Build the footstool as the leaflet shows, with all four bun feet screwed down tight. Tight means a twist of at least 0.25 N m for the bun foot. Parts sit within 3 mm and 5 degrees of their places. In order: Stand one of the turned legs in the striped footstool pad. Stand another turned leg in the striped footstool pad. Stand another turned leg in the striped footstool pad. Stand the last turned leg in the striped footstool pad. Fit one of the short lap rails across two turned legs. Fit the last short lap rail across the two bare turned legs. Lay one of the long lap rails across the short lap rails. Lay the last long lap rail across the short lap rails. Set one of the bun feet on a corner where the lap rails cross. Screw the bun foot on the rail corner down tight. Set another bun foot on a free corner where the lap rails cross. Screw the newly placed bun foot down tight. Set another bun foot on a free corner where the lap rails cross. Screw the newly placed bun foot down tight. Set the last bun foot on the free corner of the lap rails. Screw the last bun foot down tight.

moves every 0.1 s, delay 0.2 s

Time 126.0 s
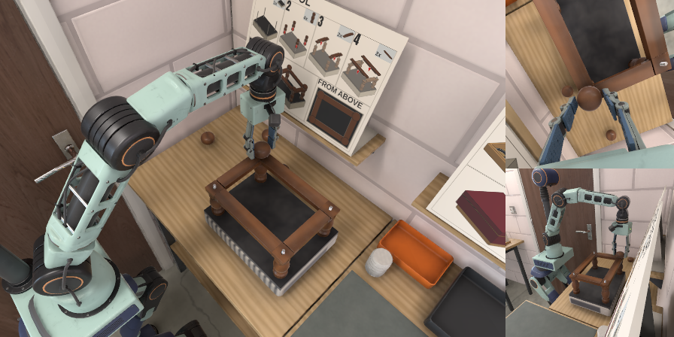C551 R508675414500600498426499432058e451597349

hold
R500500500501512499460
R500500500501525498460
R500500500500539498460
R500500500500550499460
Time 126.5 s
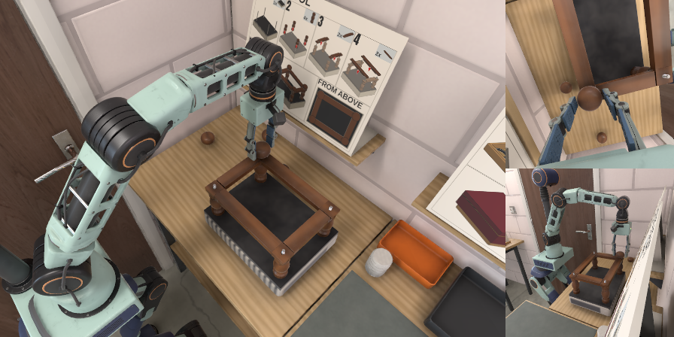C551 R508675414501600499421500439053e450596349

R500500500500554500490
R500500500500556499490
R499500500499555499490
R499500500499556499500
R498500500499556499500
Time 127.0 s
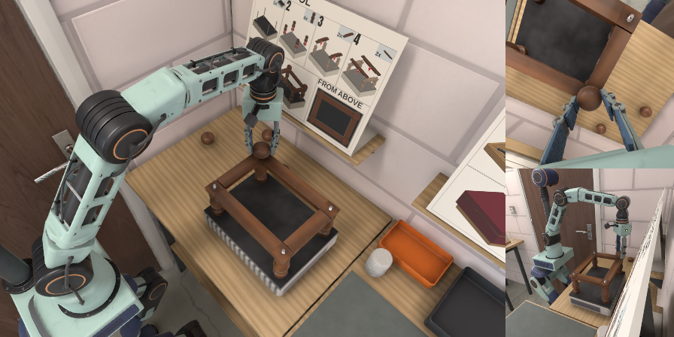C551 R509675414500600499405500530049e447596354

R498500500499555499500
R498500500499555499500
R498500501499555500500
R497500501499555500500
R497500501499555500500
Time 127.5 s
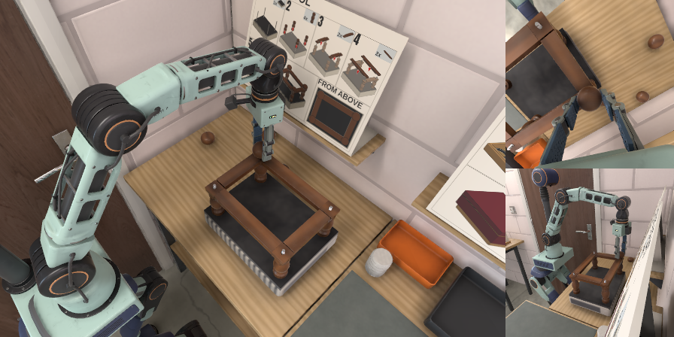C551 R509675414499600500480500598049e444596357

R497500502499555500500
R497500502499555500500e496499504
R497500502499555500500
R498500503499555500500
R498500503500555500500
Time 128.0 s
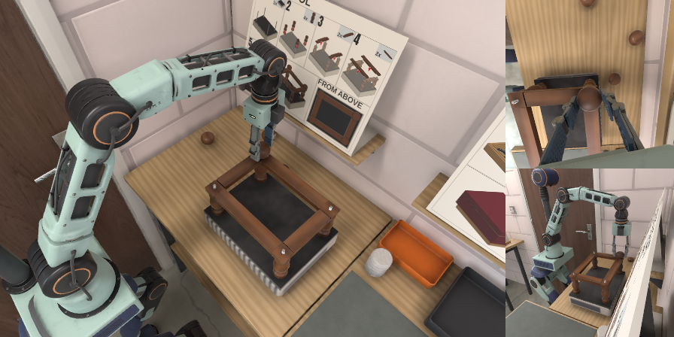C551 R509675413499600501575500566049e441595359

R498500503500555500500
R498500503500555500500
R499500503500551499500
R499500503500532499500
hold
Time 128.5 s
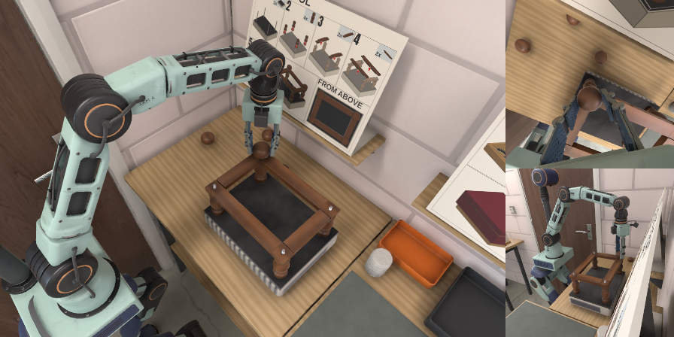C551 R509675413500600501595501468049e437595363

hold
hold
R500500500500500500500
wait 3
R500500502499488499515
R500500503499475498509
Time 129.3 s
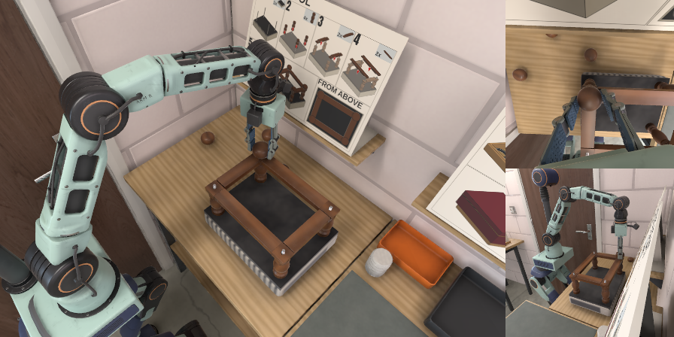C551 R509675413500600502587501451049e437595363

R499500502500461499500
R500500500500450500500
R501500499500445500500
R500500500500444501500
R500500500500445501500
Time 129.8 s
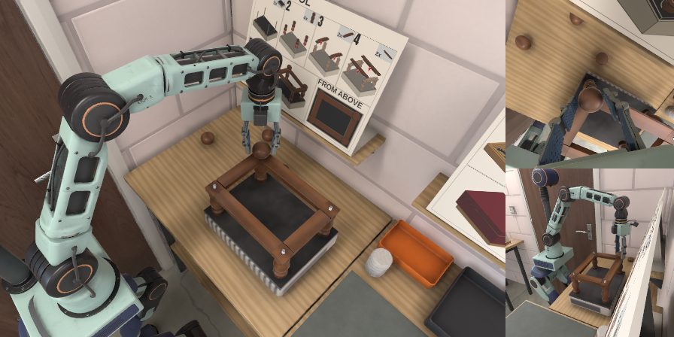C551 R508675414501600501599499515058e438594361

R500500500501445501500
R500500500501445501500
R500500500500445501500
R500500500500444500500
R500500500501445500500
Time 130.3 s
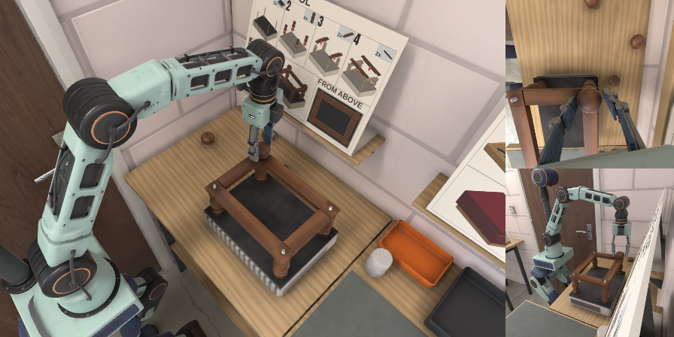C551 R508675414499600501535499593058e442595358

R500500500500446501500
R500500500500446501500
R500500501500445501500
R500500499500444500500
R500500500501444500500
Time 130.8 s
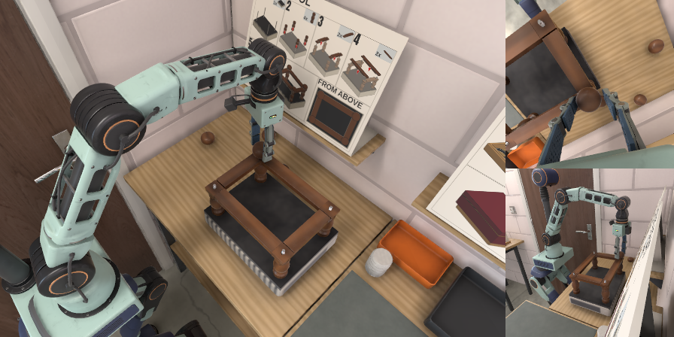C551 R508675414498600500437499578058e446596355

R500500500500445501500
R500500500500446501500
R500501500500445501500e508502491
R500500500501444500500
R500500500501448500500
